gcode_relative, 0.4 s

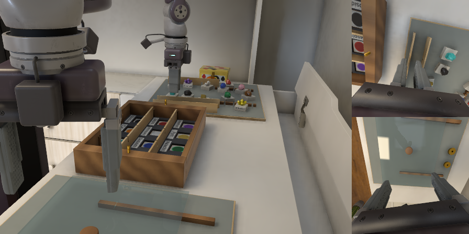R 341 -480 172, 0 0 -100, 96 27 0, 94. L 315 186 82, 0 0 -100, -5 100 0, 20. Base. Camera 519 -747 361, -19 91 -37, 98 22 2

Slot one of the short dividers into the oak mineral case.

T2 G91 G1 X12.5 Y0.2 Z-10.8
